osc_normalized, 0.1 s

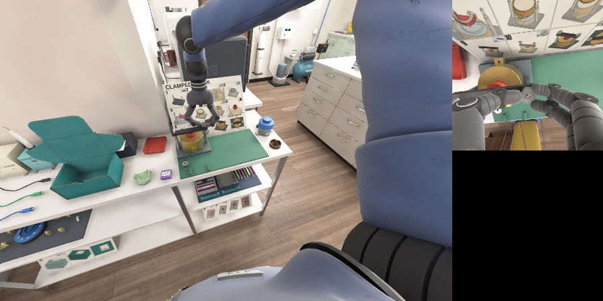R 735 -89 138, 0 0 -100, -14 -99 0, 15, tips 0 -21 158, 15 16 160, -15 16 160. Camera 135 -26 560, 68 -20 -71, -28 -96 0

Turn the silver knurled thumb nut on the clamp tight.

[0.000, -0.002, 0.001, 0.001, 0.002, -0.298, 1.00, 0.000, 0.000, 0.000, 0.000, 0.000, 0.000, 0.000, 0.000, 0.000]
